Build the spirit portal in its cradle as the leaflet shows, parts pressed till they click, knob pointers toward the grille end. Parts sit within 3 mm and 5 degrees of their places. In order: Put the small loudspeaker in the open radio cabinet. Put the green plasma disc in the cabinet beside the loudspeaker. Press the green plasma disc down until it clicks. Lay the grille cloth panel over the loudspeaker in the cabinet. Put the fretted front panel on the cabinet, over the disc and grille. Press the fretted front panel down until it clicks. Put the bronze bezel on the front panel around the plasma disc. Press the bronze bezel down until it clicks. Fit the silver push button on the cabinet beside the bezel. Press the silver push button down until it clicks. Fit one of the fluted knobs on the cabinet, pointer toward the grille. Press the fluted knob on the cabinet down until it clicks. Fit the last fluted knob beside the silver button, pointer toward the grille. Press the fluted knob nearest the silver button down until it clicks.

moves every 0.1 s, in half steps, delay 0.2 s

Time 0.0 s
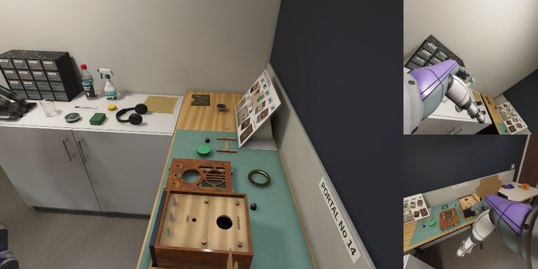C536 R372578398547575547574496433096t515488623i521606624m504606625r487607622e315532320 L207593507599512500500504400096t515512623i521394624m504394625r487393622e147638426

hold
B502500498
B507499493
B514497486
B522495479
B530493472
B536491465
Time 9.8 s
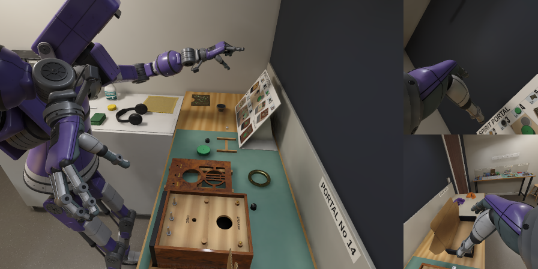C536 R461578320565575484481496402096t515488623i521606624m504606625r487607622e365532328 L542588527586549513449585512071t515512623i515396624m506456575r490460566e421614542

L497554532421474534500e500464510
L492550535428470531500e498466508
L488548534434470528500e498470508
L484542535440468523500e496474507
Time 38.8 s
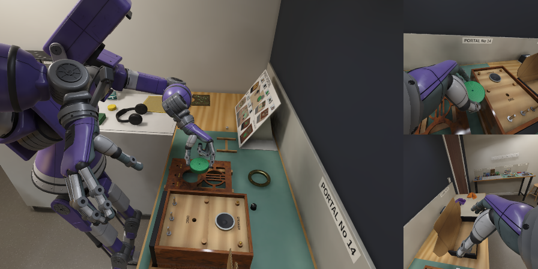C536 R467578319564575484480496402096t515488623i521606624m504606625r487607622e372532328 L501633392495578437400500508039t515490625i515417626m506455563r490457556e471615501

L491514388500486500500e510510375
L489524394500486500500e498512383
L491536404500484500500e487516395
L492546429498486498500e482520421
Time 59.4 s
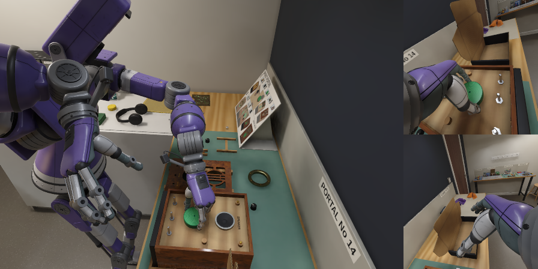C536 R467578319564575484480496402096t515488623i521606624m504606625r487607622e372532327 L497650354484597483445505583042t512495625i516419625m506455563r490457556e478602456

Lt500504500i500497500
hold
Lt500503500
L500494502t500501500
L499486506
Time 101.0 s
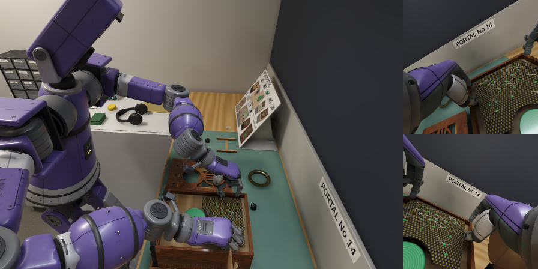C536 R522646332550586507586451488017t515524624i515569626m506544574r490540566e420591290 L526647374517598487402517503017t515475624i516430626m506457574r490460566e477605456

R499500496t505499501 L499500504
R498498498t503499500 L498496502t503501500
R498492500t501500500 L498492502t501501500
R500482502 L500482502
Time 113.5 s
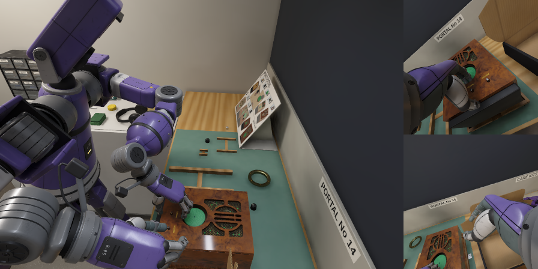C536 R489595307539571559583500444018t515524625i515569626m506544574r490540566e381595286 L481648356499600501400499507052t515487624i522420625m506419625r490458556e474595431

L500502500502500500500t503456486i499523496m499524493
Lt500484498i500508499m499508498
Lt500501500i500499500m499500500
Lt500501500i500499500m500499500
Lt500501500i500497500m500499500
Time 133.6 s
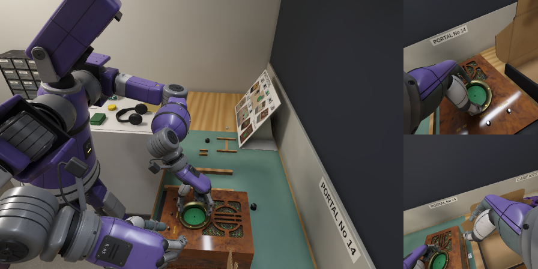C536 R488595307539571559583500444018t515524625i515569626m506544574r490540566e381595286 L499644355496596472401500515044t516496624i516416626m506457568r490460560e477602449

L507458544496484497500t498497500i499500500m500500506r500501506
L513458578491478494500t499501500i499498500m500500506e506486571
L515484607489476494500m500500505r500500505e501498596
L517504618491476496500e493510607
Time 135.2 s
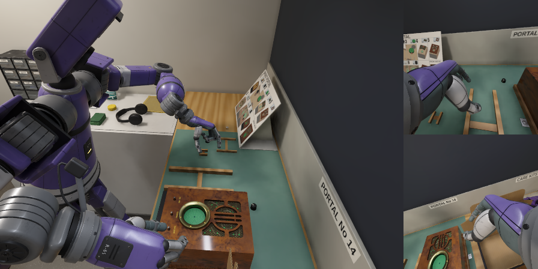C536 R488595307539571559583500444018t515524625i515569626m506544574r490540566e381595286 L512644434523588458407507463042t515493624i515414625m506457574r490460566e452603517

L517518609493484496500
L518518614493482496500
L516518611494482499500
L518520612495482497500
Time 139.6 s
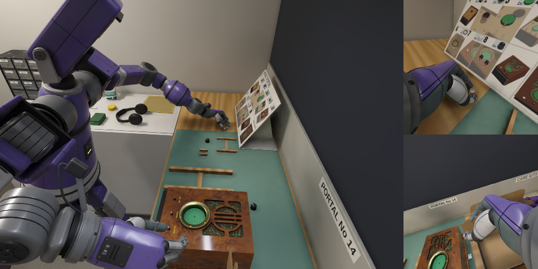C536 R489595307539571559583500444018t515524625i515569626m506544574r490540566e381595286 L539680521557573462444500417010t515471624i516435625m506457574r490460566e433609527

Lt500496500i500504500
Lt500496500i500505500
Lt500498499i500503499
Lt500492497i501508497m500500498r500500498
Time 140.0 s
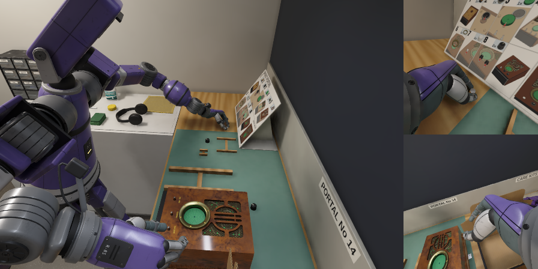C536 R489595307539571559583500444018t515524625i515569626m506544574r490540566e381595286 L539680521557573462444500417003t515466625i516439626m506457574r490460566e433609527

Lt501487495i502512495m500500497r500500497
Lt501486495i502512495m500500497r500500497
Li502512496m500500497r500500497
Lm500500497r500500497
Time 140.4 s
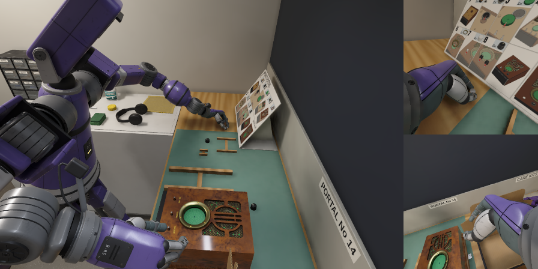C536 R489595307539571559583500444018t515524625i515569626m506544574r490540566e381595286 L539680521557573462444500417002t515465624i516441625m506457572r490460565e433609527

Lm500500497r500500497
Li502513495m500500497r500500497
hold
L499486496500502500500m500500497r500499497
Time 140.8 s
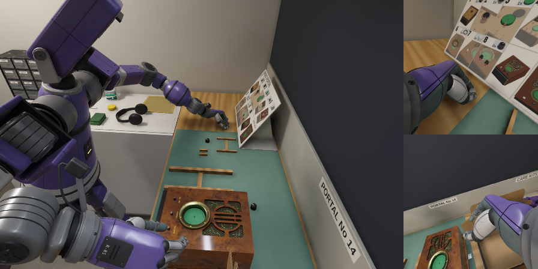C536 R489595307539571559583500444018t515524625i515569626m506544574r490540566e381595286 L539680521557573462444500417001t515464624i516440625m506456569r490460561e433609527

L498460491500504500500
L491438476500512500500i502513496m500500497r500499498
L482430449500526500500
L474432425500534500500m500499498r500499499
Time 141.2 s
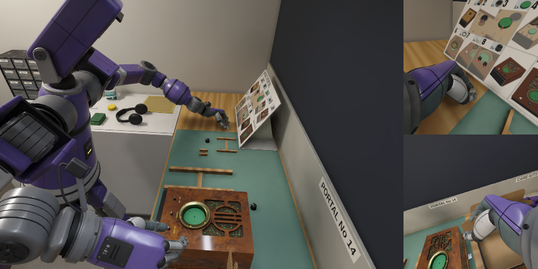C536 R489595307539571559583501444018t515524625i515569626m506544574r490540566e381595286 L538676520556573462443500418001t515465624i516441625m506456566r490459557e432606528

L469442412500534500500
L466454405500532502500
L465462403498530502500e491474506
L465464401498530500500e493480505
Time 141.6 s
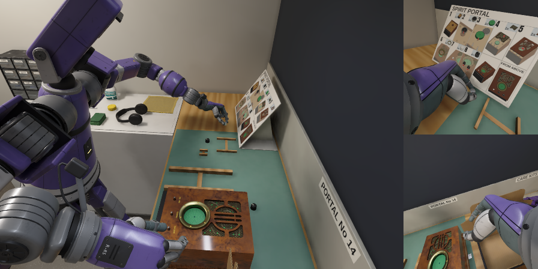C536 R488595307539571559583500444018t515524625i515569626m506544574r490540566e381595286 L533662505547573451428501431002t515465624i516440625m507455563r490458556e427599532

L465466401498530500500
L463472399500528500500
L465468399500528500500
L464472397500528500500
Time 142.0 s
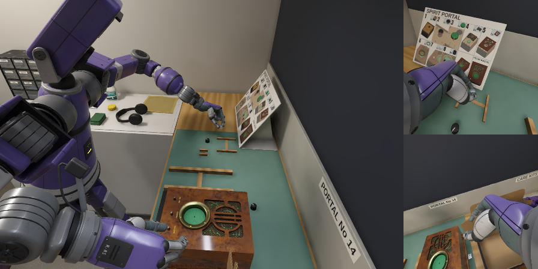C536 R489595307539571559583501444018t515524625i515569626m506544574r490540566e381595286 L524654482534573441414500450002t515465624i516440625m507455563r490458556e425595533

L464476397500528500500
L464478397498526500500
L464476397498526500500
L464478395500528502500e538502485
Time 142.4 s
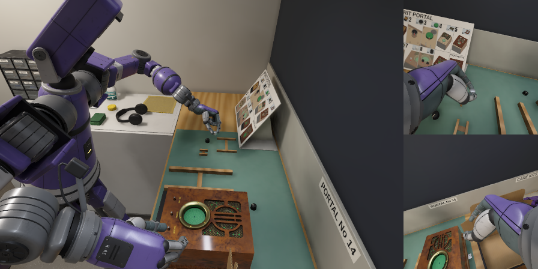C536 R489595307539571559583500444018t515524625i515569626m506544574r490540566e381595286 L517649463524574437406501465002t515465624i516440625m507455563r490458556e427595533

L464480397500528502500e545500479
L464480395500528500500e550504473
L464482397500526500500e553508470
L464482397500526500500e556508464
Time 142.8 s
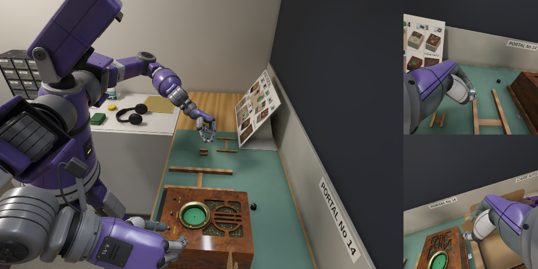C536 R488595307539571559583500444018t515524625i515569626m506544574r490540566e381595286 L509644441511573433401500484002t515465624i516440625m507455563r490458556e435596529

L464482397498528500500e559506459
L464482397498528500500
L464488397500528500500
L465484393500528500500
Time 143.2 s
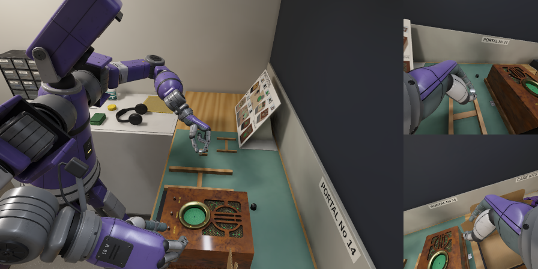C536 R488595307539571559583500444018t515524625i515569626m506544574r490540566e381595286 L501640419498573432400501503002t515465624i516440625m507455563r490458556e447598522

L465486393500530500500e563498429
L463488392500530500500e562492425
L464490395500532500500
L464498397500534502500
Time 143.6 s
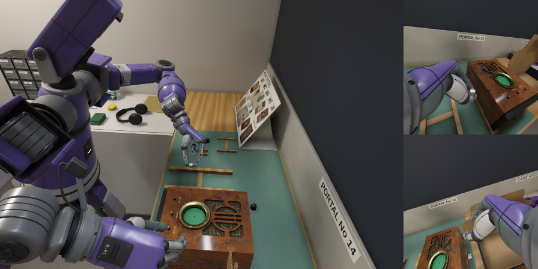C536 R489595307539571559583500444018t515524625i515569626m506544574r490540566e381595286 L493638398484573434403500524002t515465624i516440625m507455563r490458556e460599509

L467498399498538500500
L475510421500532500500e535484429
L485522454500522500500
L495524483
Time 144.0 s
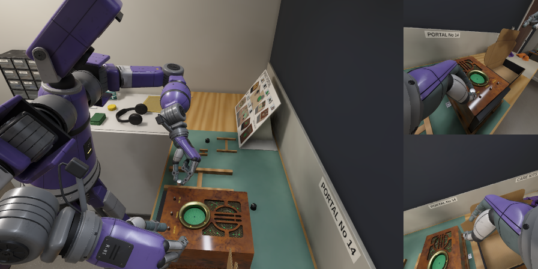C536 R489595307539571559583500444018t515524625i515569626m506544574r490540566e381595286 L484637374466573441413500550002t515465624i516440625m507455563r490458556e473596488

L498514498498502500500
hold
hold
hold
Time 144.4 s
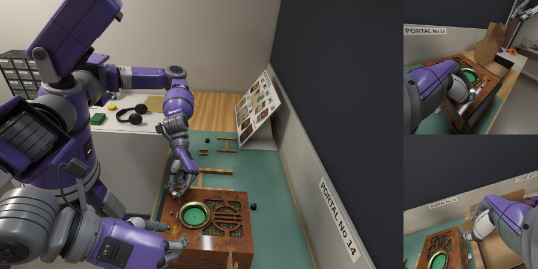C536 R489595307539571559583500444018t515524625i515569626m506544574r490540566e381595286 L483640370462573443417500556002t515465624i516440625m507455563r490458556e474597486

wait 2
L500502500
L500508500
L498510500
L498508500
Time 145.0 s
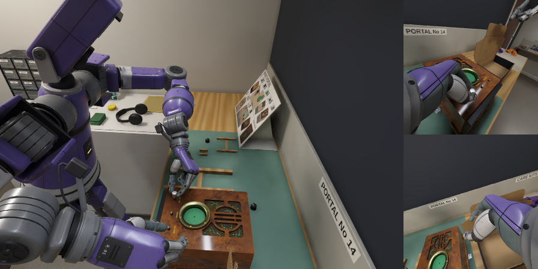C536 R489595307539571559583500444018t515524625i515569626m506544574r490540566e381595286 L483640370462573443417500555002t515465624i516440625m507455563r490458556e474597486

L500506500
L500506500
L500506500
L500506500
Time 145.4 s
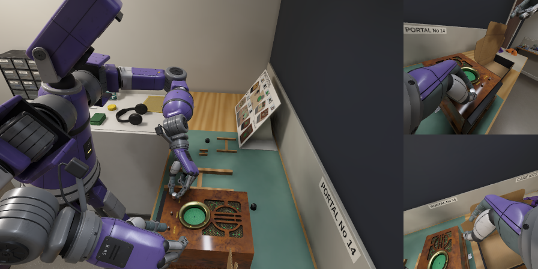C536 R489595307539571559583500444018t515524625i515569626m506544574r490540566e381595286 L483642370462573443417500555002t515465624i516440625m507455563r490458556e473599486

L500506500
L500508500
L500508500
L500508500
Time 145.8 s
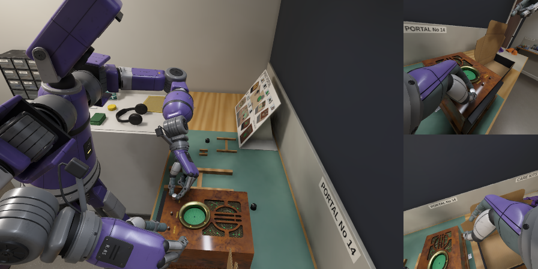C536 R489595307539571559583500444018t515524625i515569626m506544574r490540566e381595286 L483644370462573443417500555002t515465624i516440625m507455563r490458556e473600486

Lt502488496r500499500
L500502500
L500502500502500500500
hold
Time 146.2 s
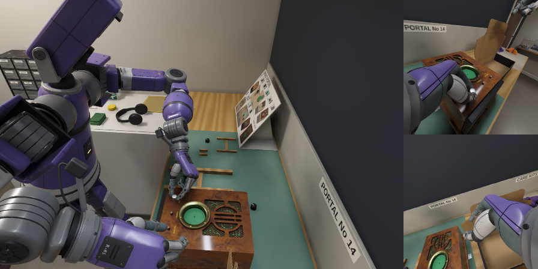C536 R488595307539571559583500444018t515524625i515569626m506544574r490540566e381595286 L482645370462573443417501555002t515465624i516441625m507455563r490458556e473601486

hold
Lt501494498i501507498
Lt499500500i500500501
Lt500501500i500499500
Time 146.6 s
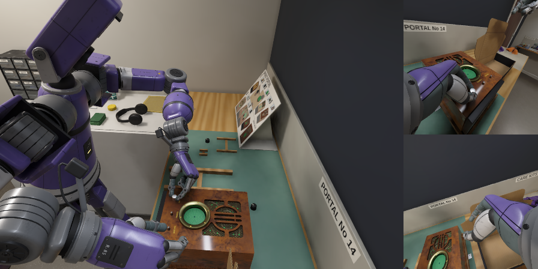C536 R489595307539571559583500444018t515524625i515569626m506544574r490540566e381595286 L483645370462573443417500555002t516465624i516441625m507455563r490457556e473600486

Lt500501500i500498500
Lt500502500i500498499
Lt500503500i500497500
Lt500506500i500495500m500502503r500502504
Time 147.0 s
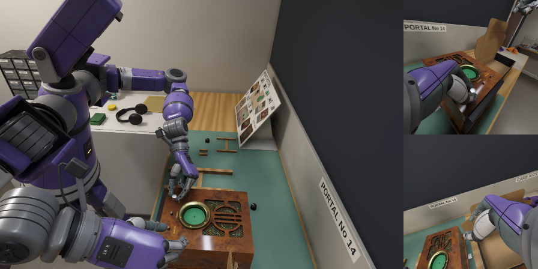C536 R489595307539571559583501444018t515524625i515569626m506544574r490540566e381595286 L482645370462573444417500555005t516467624i516439626m507455563r490457556e473600486

Lm500503505r500501505
Lt499504500i499497500m500501507r500501505
Lm500500506r500501505
L500492500m500499505r500501505
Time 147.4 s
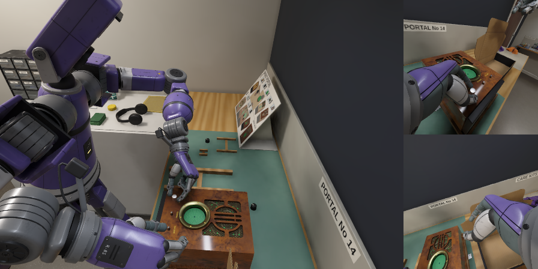C536 R489595307539571559583500444018t515524625i515569626m506544574r490540566e381595286 L482645370462573444417500555011t516472624i516434625m507457566r490458559e473600485

L498480502500500498500m500499504r500501504
L495474503509500494500m500500502
L489480506521500486500m500499502
L482486507533500478500e516446471
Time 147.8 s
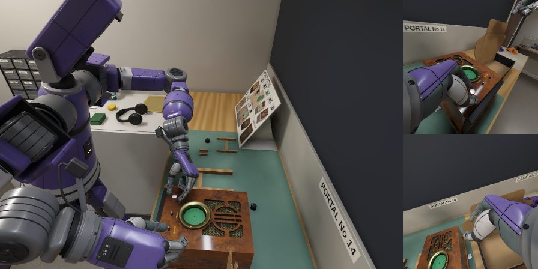C536 R489595307539571559583500444018t515524625i515569626m506544574r490540566e381595286 L482643370463574444417500555014t515474624i515432625m507457573r490459565e473599486

L478490508540500473500e517438458
L480492508538500475500e513440454
L486492507530500482500
L491498506521500488500
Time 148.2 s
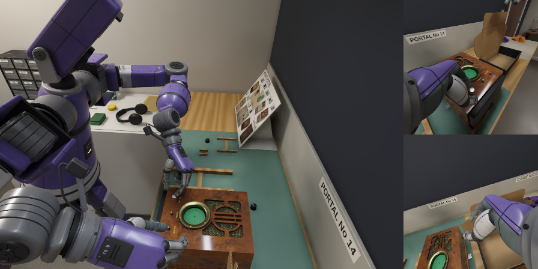C536 R489595307539571559583501444018t515524625i515569626m506544574r490540566e381595286 L480640372474588461417500555014t515474624i515432625m507456574r490460566e476590480

hold
hold
hold
Lt500496501i502497500
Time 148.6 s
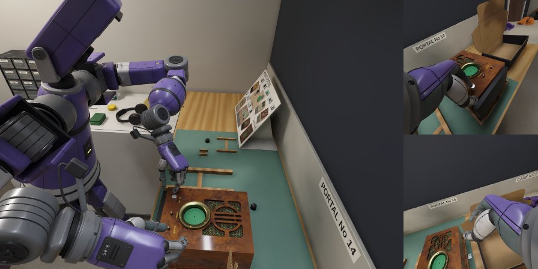C536 R489595307539571559583501444018t515524625i515569626m506544574r490540566e381594286 L478640374483595475417500555014t515474624i515432625m507456574r490460566e477583474

Lt502486497
Lt502485496i502497500
Lt503485495i502497500
Lt503486494i502498500
Lt503486493
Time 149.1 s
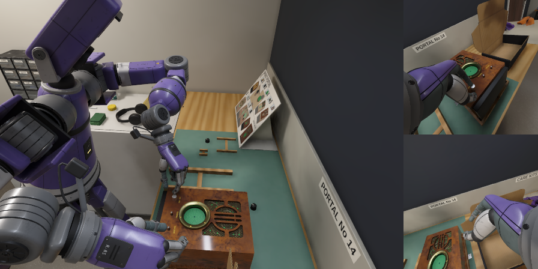C536 R489595307539571559583500444018t515524625i515569626m506544574r490540566e381594286 L478640374483595474417500555004t516463622i517430625m507456575r490460566e477583474

Lt502487493i502500500
Lt502488493i502500500
Lt502491495
Lt502493496
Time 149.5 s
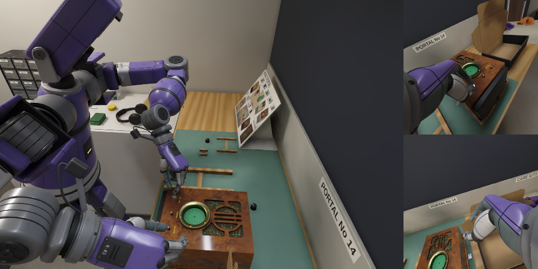C536 R489595307539571559583500444018t515524625i515569626m506544574r490540566e381594286 L478640374483595474417500555000t520446615i519428625m507456575r490460566e477583474

Lt501494497
Lt501494498
Lt502488491
L498506502
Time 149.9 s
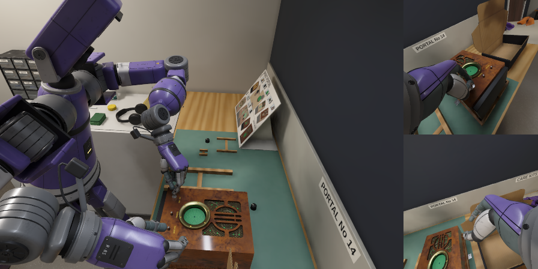C536 R489595307539571559583500444018t515524625i515569626m506544574r490540566e381594286 L478640374483595474417500555000t522436609i521428625m507456575r490460566e477583474

L498510502
L498514502
L500514500
L500516500t501495495m500501499
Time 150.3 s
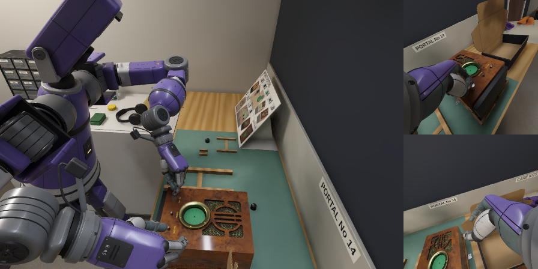C536 R489595307539571559583500444018t515524625i515569626m506544574r490540566e381594286 L477641374483595474417500555000t523430605i521425626m507455575r490460566e477584475

L500520500i500504499
L498524502i500506500
L498530502i500507500
L496532501i499509501
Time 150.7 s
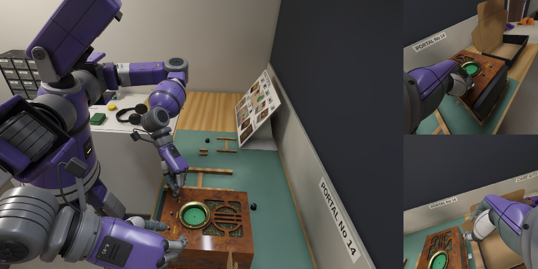C536 R488595307539571559583500444018t515524625i515569626m506544574r490540566e381594286 L478642374484595473417502555000t523429605i521426625m506455575r490460566e477585475

L494534501i498509501
L494538501i497510501
Li496510501
L493540503i496508500
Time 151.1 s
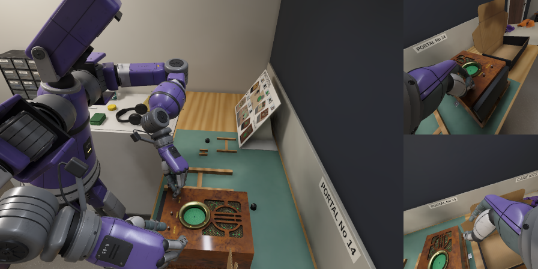C536 R488595307539571559583500444018t515524625i515569626m506544574r490540566e381594286 L478642374486595471417504555000t524430605i522427625m506455575r490460566e477587475

hold
Li498512497
Li499510497
Li500510497
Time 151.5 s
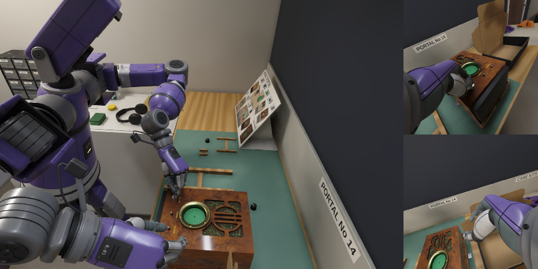C536 R488596307539571559583501444018t515524625i515569626m506544574r490540566e381594286 L478643374486595471417505555000t523430605i520426626m506455575r490460566e477588475

L493532505i500512497
L495524505t496513509i495503500
L500492508507496507500t490547520i493501501
L514460513503488507500t491547519i493501502
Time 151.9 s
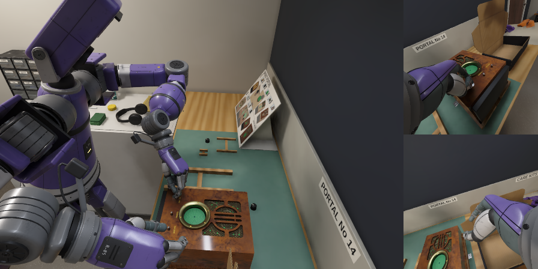C536 R488595307539571559583501444018t515524625i515569626m506544574r490540566e381594286 L479644374486595471417504555000t524429604i521425624m506455575r490460566e477588475

L552456525495476505500t495537511i495503501
L581470533489468504500t499517502i499501500e490490537
L596494538489466504500i501500499e490504537
L599502536489468502500e491512533
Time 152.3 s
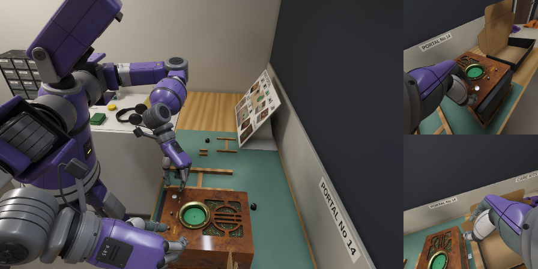C536 R488595307539571559583500444018t515524625i515569626m506544574r490540566e381595286 L483638376486594469412502548018t515474624i514426626m507456574r490460566e477585478

L601510537489468502500t500501500e491520527
L600516539489470502500e492522521
L598520538489470502500e493524515
L596524538489470502500e496526507
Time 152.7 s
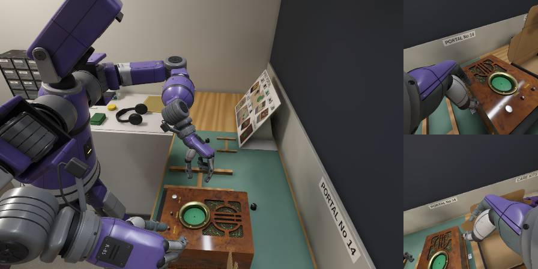C536 R488595307539571559583500444018t515524625i515569626m506544574r490540566e381595286 L503637383492591459403503526025t515481624i515426625m507456574r490460566e475587485

L596530538490470500500e498528502
L593534535490472500500e501530496
L589540532490472500500e502534490
L587552532489470502500e502540482
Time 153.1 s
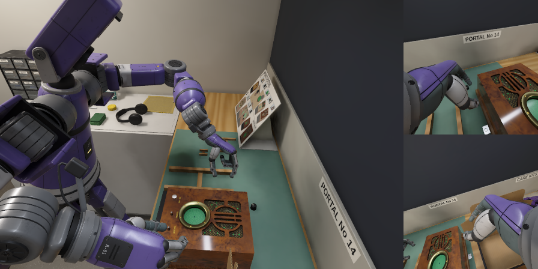C536 R488595307539571559583500444018t515524625i515569626m506544574r490540566e381595286 L524642391500587451400503504025t515481624i515426625m507456574r490460566e474592487

L576562528490472500500e500546478
L565572523490472500500e499550473
L543572517492478500500
L527556509494484499500
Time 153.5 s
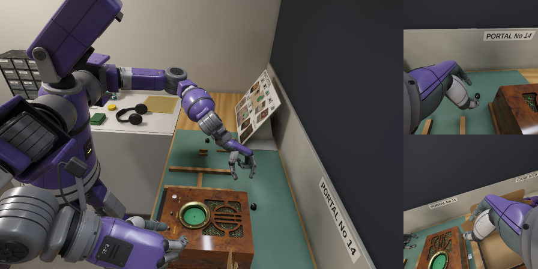C536 R488595307539571559583500444018t515524625i515569626m506544574r490540566e381595286 L543651398510584446401501484025t515481624i515426625m507456574r490460566e474599483

L510532502
L502514500500496500500
hold
hold
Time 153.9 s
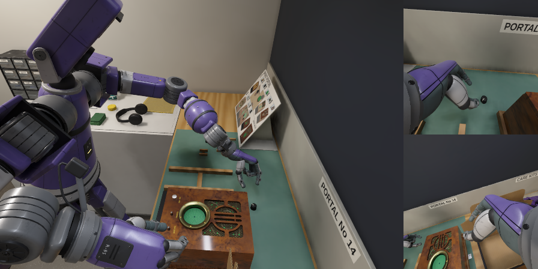C536 R489595307539571559583500444018t515524625i515569626m506544574r490540566e381595286 L549663400516581444404500473025t515481624i515426625m507456574r490460566e474608480

hold
L506522483498500500500
L509544467
L508554461
